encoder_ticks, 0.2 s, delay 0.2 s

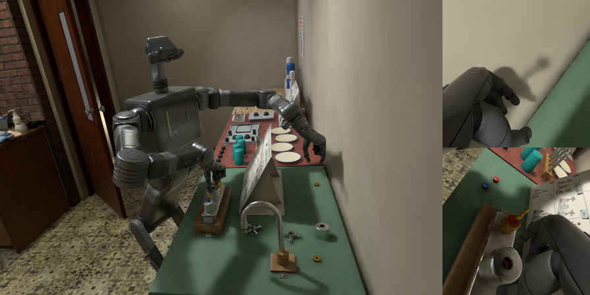R joints 82 41 -105 129 87 -43 -24, 239 -34 133, 0 0 -100, -29 96 0, 43, tips 15 7 124, 15 87 126, 6 43 74, -10 40 66, -21 39 60. L joints 79 43 -80 92 -128 69 -125, 585 212 203, 0 0 -100, -100 -4 0, 21, tips 15 -22 124, 15 -72 125, 6 -43 75, -10 -40 66, -21 -39 60. Torso joints 374. Base. Camera 978 -911 747, -57 74 -36, 81 57 -11
2985,2520,854,3520,3037,1553,1778,43,15,7,124,15,87,126,6,43,74,-10,40,66,-21,39,60,2947,2540,1133,3092,595,2831,629,21,15,-22,124,15,-72,125,6,-43,75,-10,-40,66,-21,-39,60,374,0,0,2048

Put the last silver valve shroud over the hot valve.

3054,2524,915,3454,3111,1529,1940,41,15,8,124,14,85,126,6,43,75,-10,41,66,-21,39,60,2946,2539,1133,3090,594,2830,629,21,15,-22,124,15,-72,125,6,-44,75,-10,-40,66,-21,-39,60,375,0,0,2048
